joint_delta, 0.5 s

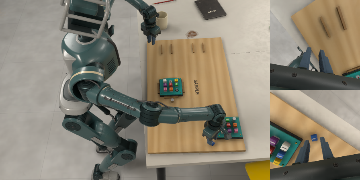R joints 96 35 -121 57 -70 70 -119, 589 -334 50, -1 -1 -100, -70 -72 1, 28. L joints 95 81 -100 133 -93 86 -80, 320 310 111, 0 0 -100, 74 -67 0, 22. Torso joints 312. Base. Camera 346 -1206 1450, -7 65 -76, 100 1 -8

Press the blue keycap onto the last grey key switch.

R474490503478499485497497 B500500500
